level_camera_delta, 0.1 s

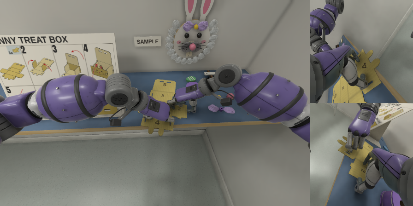R 110 399 306, -5 100 1, -98 -5 20, 31, tips 16 15 107, 16 78 108, 6 44 74, -10 40 66. L 15 398 260, 6 94 34, -98 -1 20, 29, tips 16 -17 107, 16 -77 107, 6 -44 75, -10 -40 66. Base. Head 1 49. Camera 397, 0 75 66, 100 0 0

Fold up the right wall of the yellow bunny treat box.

R498496500500500500499t501501499i500500499m500500500r500500500 L498505500500500501501t500500500i500499501m500500500r500500500 B500500500
